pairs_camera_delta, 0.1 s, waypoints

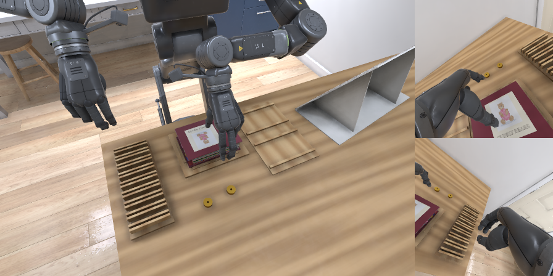R -225 -46 492, 0 62 79, 32 75 -59, 10, tips 15 34 124, 24 59 125, 7 59 125, -10 40 66, -22 39 60. L 26 4 599, -9 63 77, -41 -73 55, 96, tips 15 12 123, 24 -104 125, 6 -106 125, -10 -40 66, -22 -39 60. Base. Camera 556, 0 -62 -79

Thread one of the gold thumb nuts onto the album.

R: position x=+0 y=+0 z=+0 grip=-1 thumb thumb_x=+1 thumb_y=+0 thumb_z=+0 middle middle_x=+0 middle_y=+1 middle_z=+0 ring ring_x=+0 ring_y=+0 ring_z=+0 little little_x=+0 little_y=-1 little_z=-1 | L: position x=+33 y=+81 z=-52 rotation rx=+0.0 ry=+4.7 rz=-2.2 grip=-40 thumb thumb_x=+0 thumb_y=-27 thumb_z=+2 index index_x=+0 index_y=+20 index_z=+1 middle middle_x=+0 middle_y=+23 middle_z=+0 ring ring_x=+0 ring_y=+0 ring_z=+0 little little_x=+1 little_y=+0 little_z=+1 | base forward=-1 left=+0 turn_left=+0.0
